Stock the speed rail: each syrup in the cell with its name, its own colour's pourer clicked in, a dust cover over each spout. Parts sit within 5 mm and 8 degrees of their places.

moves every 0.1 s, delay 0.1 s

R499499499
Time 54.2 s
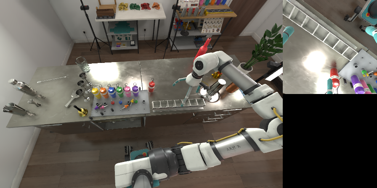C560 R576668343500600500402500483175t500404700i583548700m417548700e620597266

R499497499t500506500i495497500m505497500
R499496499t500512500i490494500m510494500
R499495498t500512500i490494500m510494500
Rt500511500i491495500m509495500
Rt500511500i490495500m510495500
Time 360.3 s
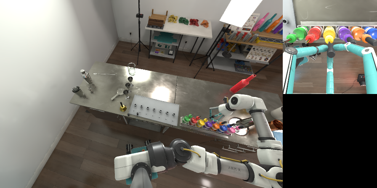C560 R642715316500600500571500429012t500489699i512508699m491506699e638646227

hold
hold
R496504500499500499500e501506503
R495509499
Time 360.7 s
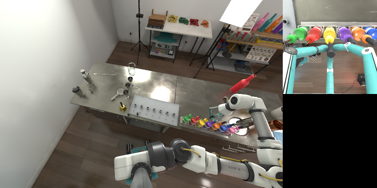C560 R642715317500600500571500429012t500489699i512508699m491506699e638646227

R495512499499500499500
R496511499499500499500
R497511499
R498513500t501508498i485491494m513495495
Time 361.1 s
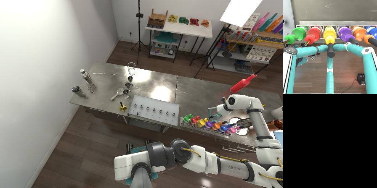C560 R641718316501600499571499429012t500489699i512508699m491506699e638646227

R499519500
R499523500
R499523499
R499518499
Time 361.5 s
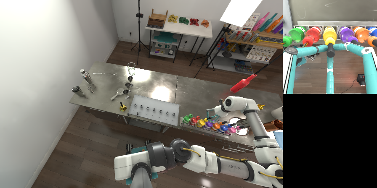C560 R641725316501600499571498429012t500489699i513507699m491506699e638646228

R499511500e501506501
Re501506502
R498501500
hold
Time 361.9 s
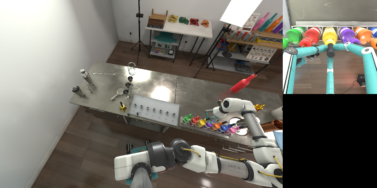C560 R641729316501600499571498429012t500489699i513507699m491506699e638647228

hold
R499498500t500504499i492496498m506497498
R499497500t500499500i499500500m500499500
R499496500i501500500m499500500
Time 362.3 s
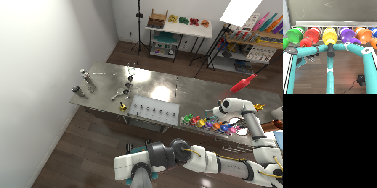C560 R641729316501600499571498429013t500489699i513507699m491507699e638647228

R498494500t500498500i501501500m499501500
R498488500t500498500i502501500m499502500
R497479500t500497500m498502500
R494466500t500491500i507504500m492504500
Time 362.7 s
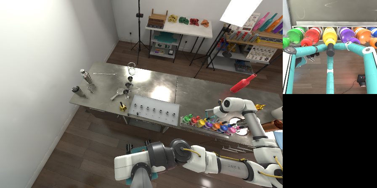C560 R641726316501600499571498429017t500486699i515509699m489508699e638647228

R488456501t500491500m491504500
R477457503t500493500i504503500
R465465506e503502511
R452482509
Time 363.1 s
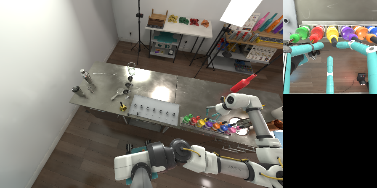C560 R637713317501600499571499429035t500476699i521512699m480512699e638645228

R442497512m499500500
R435509513
R431516513
R431519513e506509536
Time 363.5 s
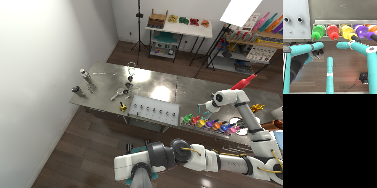C560 R618712321502600499571498429036t500476699i521512699m479512699e639646235

R431520513
R431520513
R431520512
R431520512501500501500
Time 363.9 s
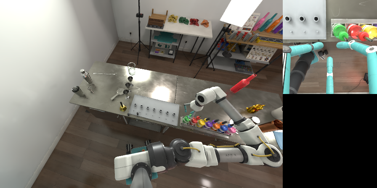C560 R595720325502600499571498429036t500476699i521512699m479512699e641649249

R431520512
R431520512
R432520512
R431520512
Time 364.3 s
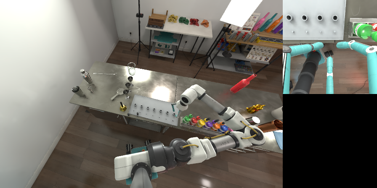C560 R573727330501600500571499429036t500476699i521512699m479512699e640654271

R431520512
R431520512e470523565
R432520511e465521562
R432519511e459520560
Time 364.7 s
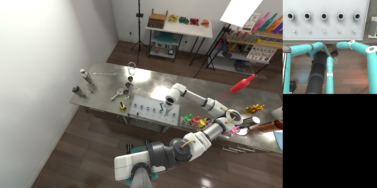C560 R550734334501600499571499429036t500476699i521512699m479512699e631663295

R432519511
R431520511
R431520511
R432520511501500501500
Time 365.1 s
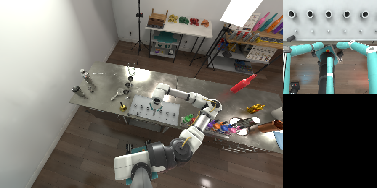C560 R528741338501600499571498429036t500476699i521512699m479512699e615670317

R432520511
R433521511
R435523511e443516528
R443530509
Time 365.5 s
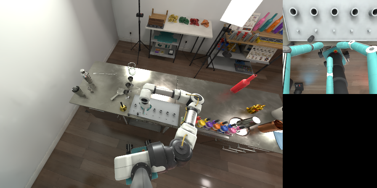C560 R506748342501600499571499429036t500476699i521512699m479512699e595677331

R455537507
R471539503
R484536501
R494524500
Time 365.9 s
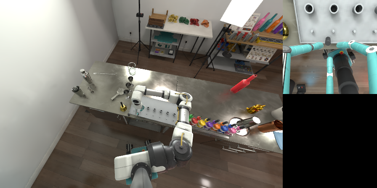C560 R492760345501600499571499429036t500476699i521512699m479512699e580684337

R498512499
hold
hold
hold
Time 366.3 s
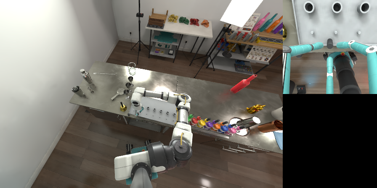C560 R491765345500600500571500429036t500476699i521512699m479512699e578687336

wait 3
R499499498
hold
hold
R500508498500501500500
R500518498
R500526498
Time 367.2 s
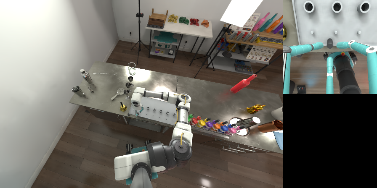C560 R491766345500600500571500429036t500476699i521512699m479512699e578687336

R500527499
R499523499
R499518499
R499511498
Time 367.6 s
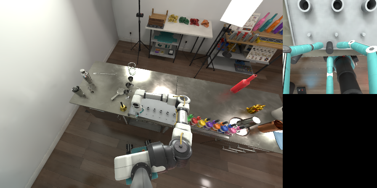C560 R491774345500600500570500429036t500476699i521512699m479512699e578691334

hold
hold
hold
Rt500502500i498499500m502499500
Rt500505500i496497500m504498500
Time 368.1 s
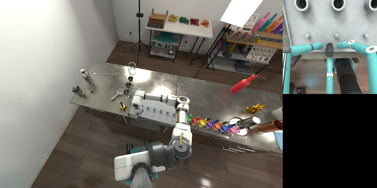C560 R491778345500600500570500429036t500476699i521512699m479512699e578692334

hold
Rt500505500i496498500m504498500
Rt500504500i496498500m504498500
Rt500504500i496498500m504498500
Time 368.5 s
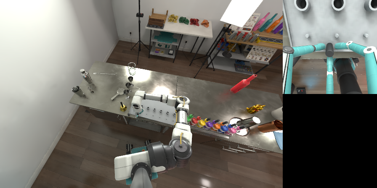C560 R491778345500600500570500429025t500482699i516510699m484510699e578692334

Rt500504500i496498500m504497500
Rt500504500i496498500m504497500
Rt500504500i496498500m504497500
Rt500499500i501500500m504498500
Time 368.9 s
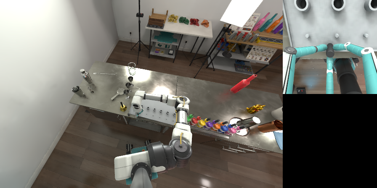C560 R491778345500600500570500429015t500486700i512508700m488507700e578692334

Rt500503499i497497499m504498499
Rt500507497i491494496m508495496
R500498499t500509497i488494496m508495496
R502488499
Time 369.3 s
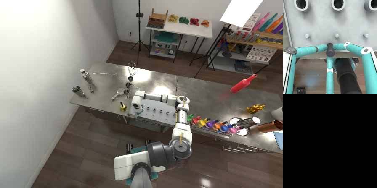C560 R491777345500600500570500429013t500487699i512507699m490505699e578692334

R506476498t500507498m508496497
R517467496i490493496
R531465493m509496497
R545466490
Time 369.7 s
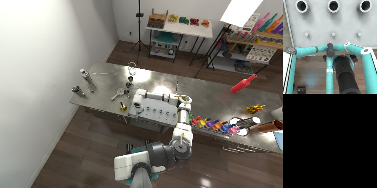C560 R495770344500600500570500429012t500488699i512507699m490505699e581690334

R554467489
R559468487i489493496m510496497
R560468487m510496496
R560468487t500508497m510495496
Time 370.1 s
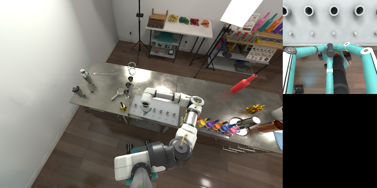C560 R513759341500600500570500429012t500488699i512507699m490506699e597682328

R560468488i487492495m511495496
R560468487t500509497
R560468487
R560468487i486491494m512494495
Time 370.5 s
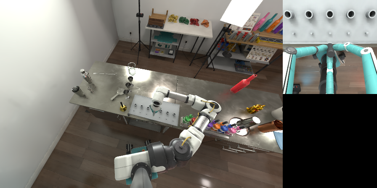C560 R533749337500600500570500429012t500488698i512507699m490506699e616674315

R560468488
R560468488
R559468488t500509497i485491494
R559468487
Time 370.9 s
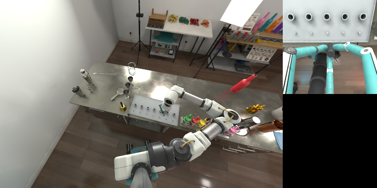C560 R553738334500600500570500429012t500488698i512507699m490506699e630664296

R560468487
R560468487500500500500
R560468488e516479431
R560468488
